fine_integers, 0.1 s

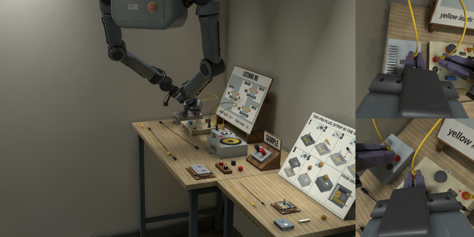R 461 -25 898, 71 7 -71, 10 -100 0, 10. L 523 43 913, 46 -53 -71, -76 -65 0, 10. Base. Camera -1812 -1038 1580, 86 43 -27, 45 -89 0
46087,-2485,89785,-28614,-1382,-11899,1050,52289,4304,91306,24007,-11061,9878,1049,0,0,0

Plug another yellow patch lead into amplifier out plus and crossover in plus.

46101,-2518,89792,-28621,-1380,-11899,0,52295,4307,91317,24007,-11060,9880,42,-18,9,-1
